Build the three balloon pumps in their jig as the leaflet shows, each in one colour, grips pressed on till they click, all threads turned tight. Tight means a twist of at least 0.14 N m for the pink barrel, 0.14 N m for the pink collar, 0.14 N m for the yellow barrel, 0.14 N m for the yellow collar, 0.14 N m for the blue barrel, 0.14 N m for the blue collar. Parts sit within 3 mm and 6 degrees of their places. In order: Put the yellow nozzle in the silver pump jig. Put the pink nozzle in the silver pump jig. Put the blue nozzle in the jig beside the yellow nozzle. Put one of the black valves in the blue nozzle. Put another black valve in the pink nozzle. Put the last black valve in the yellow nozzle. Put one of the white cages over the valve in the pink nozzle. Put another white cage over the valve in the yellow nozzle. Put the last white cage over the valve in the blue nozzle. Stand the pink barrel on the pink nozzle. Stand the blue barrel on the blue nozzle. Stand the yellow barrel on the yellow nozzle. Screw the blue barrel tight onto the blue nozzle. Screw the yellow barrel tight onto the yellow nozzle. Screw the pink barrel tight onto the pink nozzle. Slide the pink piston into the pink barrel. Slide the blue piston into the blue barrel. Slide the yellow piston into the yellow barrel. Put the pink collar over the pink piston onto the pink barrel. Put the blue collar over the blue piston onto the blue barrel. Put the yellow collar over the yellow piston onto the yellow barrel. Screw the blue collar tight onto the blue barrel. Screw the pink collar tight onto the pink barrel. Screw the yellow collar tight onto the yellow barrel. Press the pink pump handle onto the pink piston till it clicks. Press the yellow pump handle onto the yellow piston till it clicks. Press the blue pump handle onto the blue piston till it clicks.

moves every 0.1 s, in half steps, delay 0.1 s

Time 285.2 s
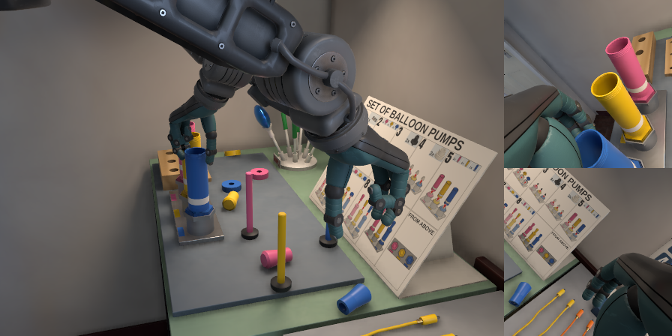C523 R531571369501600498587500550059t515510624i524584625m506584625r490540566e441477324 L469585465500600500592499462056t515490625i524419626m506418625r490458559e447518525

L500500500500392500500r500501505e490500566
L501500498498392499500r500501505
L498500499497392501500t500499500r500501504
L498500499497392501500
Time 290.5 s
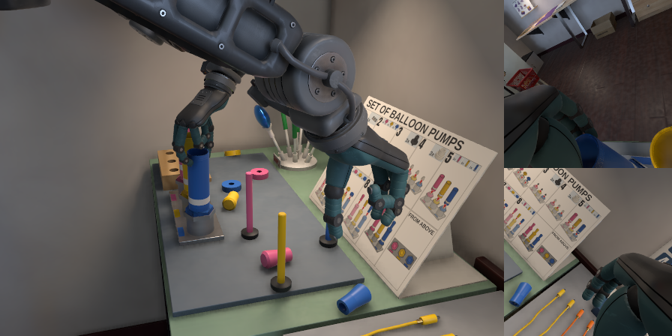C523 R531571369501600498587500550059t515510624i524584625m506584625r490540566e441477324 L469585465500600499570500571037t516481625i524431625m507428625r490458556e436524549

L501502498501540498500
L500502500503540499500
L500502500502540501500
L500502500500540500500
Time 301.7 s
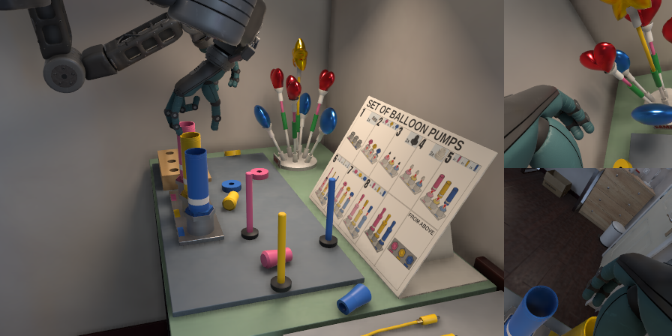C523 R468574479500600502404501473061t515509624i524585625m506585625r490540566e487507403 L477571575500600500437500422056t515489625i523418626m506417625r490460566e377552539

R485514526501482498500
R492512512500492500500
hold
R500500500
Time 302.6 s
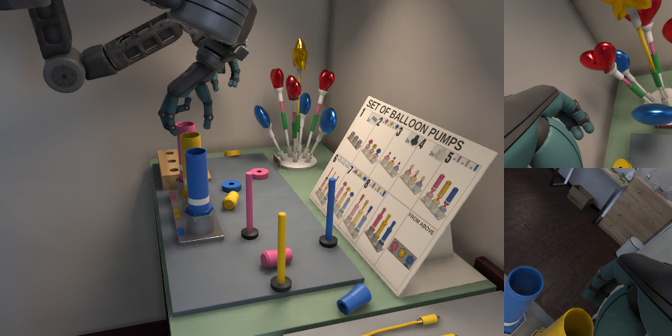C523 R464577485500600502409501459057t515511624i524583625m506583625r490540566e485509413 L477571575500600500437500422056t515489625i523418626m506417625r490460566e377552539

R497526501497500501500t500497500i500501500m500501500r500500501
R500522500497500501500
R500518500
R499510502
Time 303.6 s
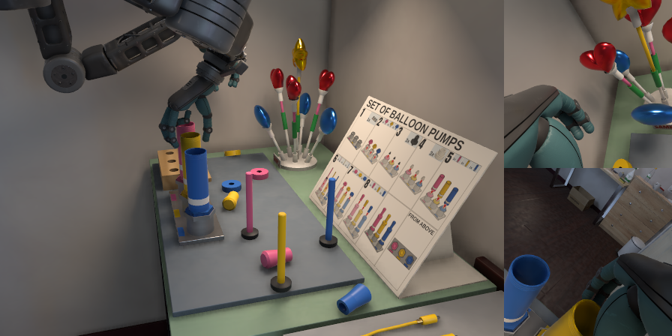C523 R464583485500600500409500458056t515511624i524583625m506583625r490540566e483511415 L477571575500600500437500422056t515489625i523418626m506417625r490460566e377552539

Rt500505500i500495500m500495500
Rt500504500i500495500m500495500
Rt500504500i500495500m500495500
Rt500504500i500495500m500495500
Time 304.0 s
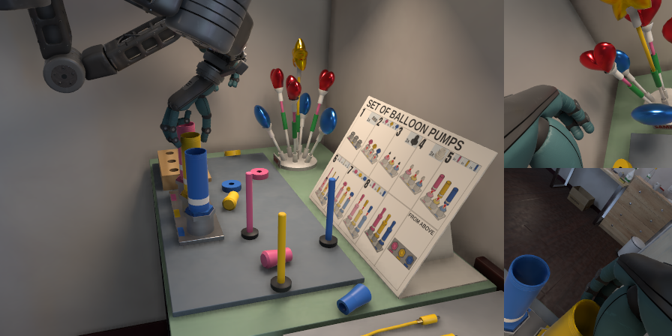C523 R464583485500600500409500458045t515517624i524577625m506577625r490540566e483511415 L477571575500600500437500422056t515489625i523418626m506417625r490460566e377552539

Rt500499500i500495500m500495500
Rt500503500i500498500m500499500
Rt501511498i500496499m500497499r500500498
Rt501520496i499494498m500495498r500500497
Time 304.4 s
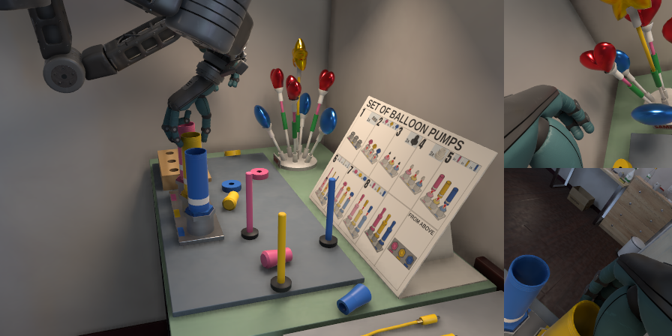C523 R464583485500600500409500458041t515516625i524572626m506572625r490540566e483511415 L477571575500600500437500422056t515489625i523418626m506417625r490460566e377552539

R500500500500510500500t501520496i499491498m500492498r500500497e504496493
R500500500500528500500t501520496i499489498m500490497r500500497e504500478
R501500498500556500500r500500497 L500500500
R500502500499584502500t502519496r500500497
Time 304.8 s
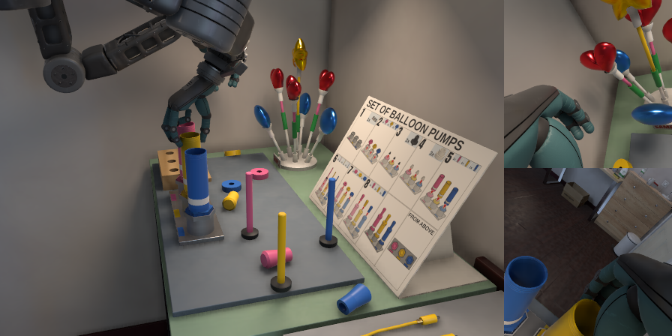C523 R464583485500600500406500466038t514520624i524573625m506573625r490540563e484511413 L477571575500600500437500422056t515489625i523418626m506417625r490460566e377552539

R500502500501602503500t503519496r500500497e497516405
R500502500502610501500
R501502498502610501500r500501497
R498502499502610501500
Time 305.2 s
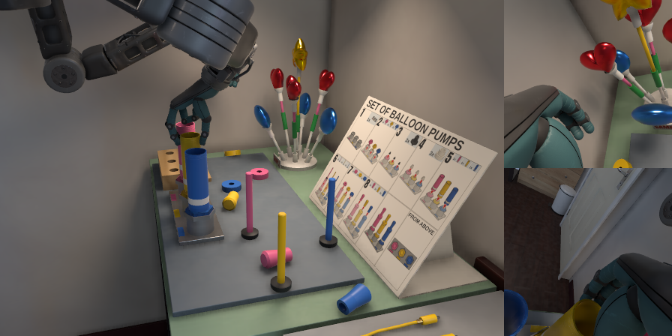C523 R464583485500600499408500540038t515520624i524573625m507573625r490540559e482515391 L477571575500600500437500422056t515489625i523418626m506417625r490460566e377552539

R500502500502610501500
R497500501504608502500r500501499e446544418
R499500502504604502500e414580429
R498502499502602501500e404584446
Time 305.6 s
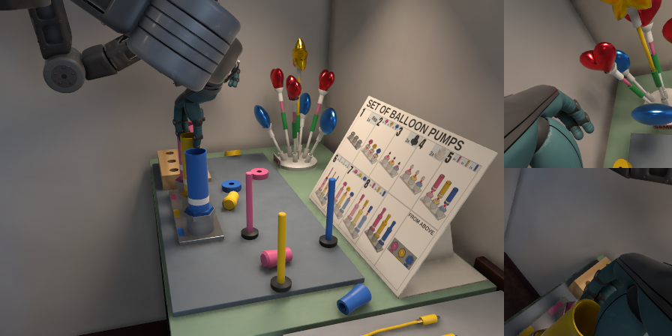C523 R464584485500600499452501588038t515520624i524573625m507572625r490542557e477518378 L478571575500600500437500422056t515489625i523418626m506417625r490460566e377552539

R502500501502602501500
R502500501503606499500
R501500503503610499500
R499500502501612498500
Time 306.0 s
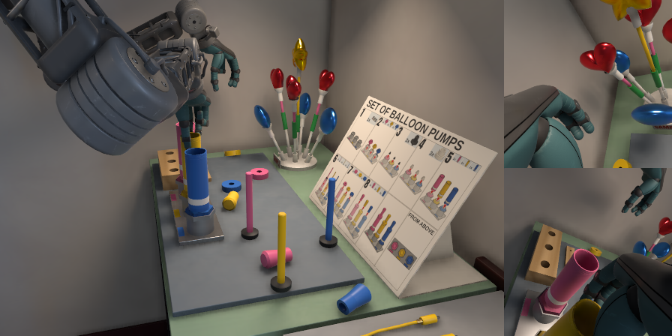C523 R464584485498600500522501598038t515520624i524573625m507572625r490542556e459533371 L478571575500600500437500422056t515489625i523418626m506417625r490460566e377552539

R502500501501612498500e403570553
R502500501501612498500
R502500501500606500500
R500500500500592500500e431536582
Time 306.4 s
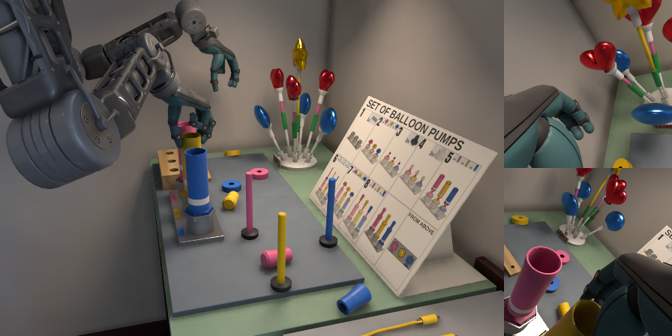C523 R464585485499600501583500555038t515520624i524573625m507572625r490542556e440547380 L477571575500600500437500422056t515489625i523418626m506417625r490460566e377552539

R500500500498570499500
R500500500499538497500
hold
hold
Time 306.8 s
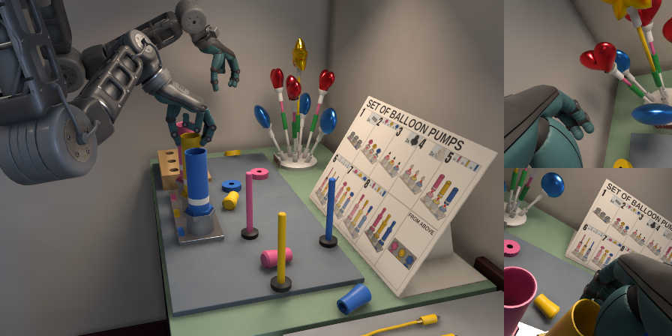C523 R463585485499600501600500509038t515520624i524573625m507572625r490542556e429553392 L477571575500600500437500422056t515489625i523418626m506417625r490460566e377552539

R501500498498500499500t504520496i498489498r500501499
hold
R502500501t503518497i498490498m499492498r500501500
R502500501500498500500t500508499i500496499m500496499
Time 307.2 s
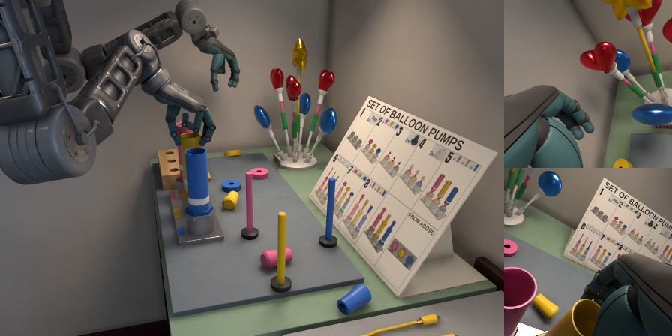C523 R463585485500600501600500508038t517519624i524573626m506572625r490543555e429553393 L477571575500600500437500422056t515489625i523418626m506417625r490460566e377552539

R502498501500496500500t499500500i501500500m500501500r500499501
R500498500500486500500t499498500i501503500m501503500r500499500
R500500500499472497500t499496500i500505500m500505500
R500500500499442497500t499493500i499508500m500508500r500499503
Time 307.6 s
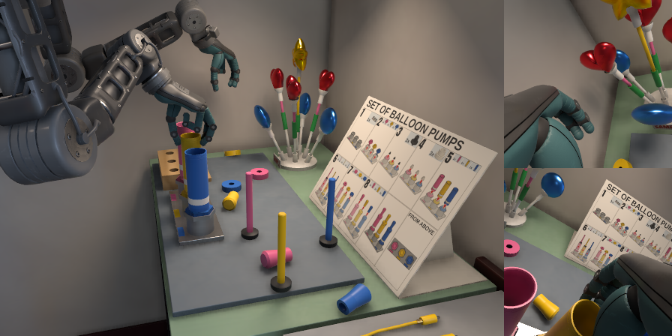C523 R463584485500600501599500512042t516517625i525574626m506574625r490542556e429553392 L477571575500600500437500422056t515489625i523418626m506417625r490460566e377552539

R500500500501412498500i499506500r500499505e568466424
R500500500500394500500t500498500r500499506
R501500498500390500500m500501500r500499506
R499500502500388500500r500499505
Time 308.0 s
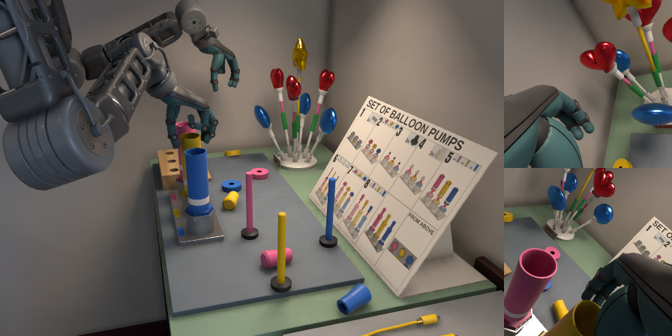C523 R464585485500600500573500568055t515512625i524582626m506582625r490541562e445544376 L477571575500600500437500422056t515489625i523418626m506417625r490460566e377552539

R500500500500388500500
R501498498500392500500
R503498499500396500500
R500500500499398502500
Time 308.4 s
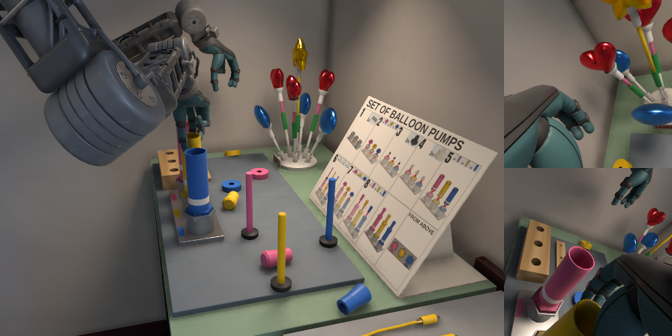C523 R464584485500600499515501599054t515512625i524582626m506582625r490540566e460533371 L477571575500600500437500422056t515489625i523418626m506417625r490460566e377552539

R501500503499398502500
R501498503499398502500
R499498502499394502500
R497498501499390502500
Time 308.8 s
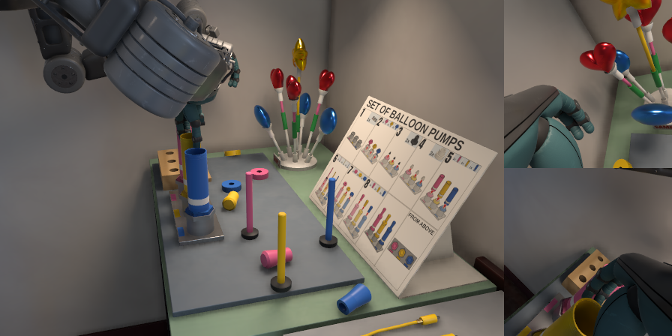C523 R464584485500600499447501585054t515512625i524582626m506582625r490540566e474522379 L477571575500600500437500422056t515489625i523418626m506417625r490460566e377552539

R497498501500388500500
R499498502500388500500
R499500502498388499500
R499500502496394498500
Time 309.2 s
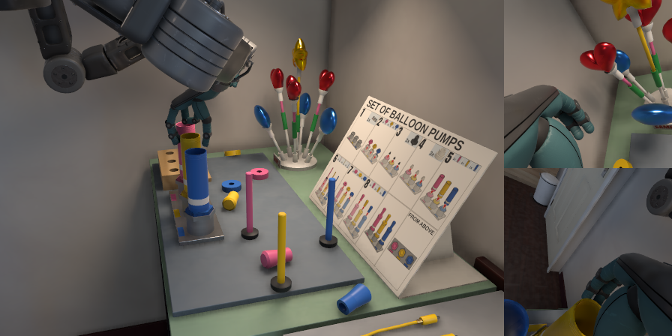C523 R464584485500600500403500525054t515512625i524582626m506582625r490540566e480519396 L477571575500600500437500422056t515489625i523418626m506417625r490460566e377552539

R498498499496410500500
R498498499497434501500
R500500500498464499500
R500500500
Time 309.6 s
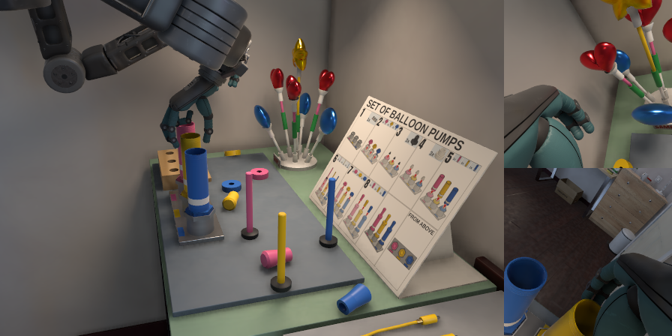C523 R464583485500600500407499463054t515512625i524582626m506582625r490540566e481516413 L477571575500600500437500422056t515489625i523418626m506417625r490460566e377552539

hold
hold
Rt500503500i500496500m500497500
Rt500505500i500495500m500495500
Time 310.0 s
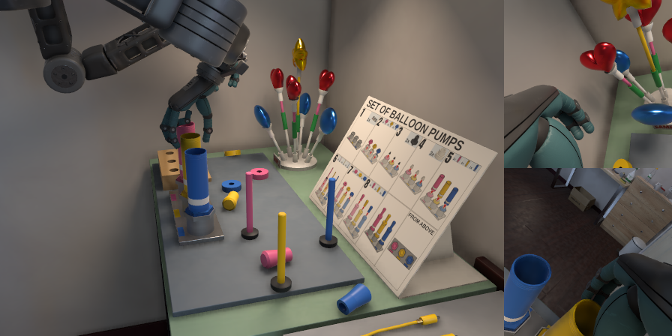C523 R464583485500600499409500458054t515512625i524582626m506581625r490540566e481515414 L477571575500600500437500422056t515489625i523418626m506417625r490460566e377552539

Ri500495500m500495500
Rt500504500i500495500m500495500
Rt500504500i500495500m500495500
Rt499504500i500494500m500495500
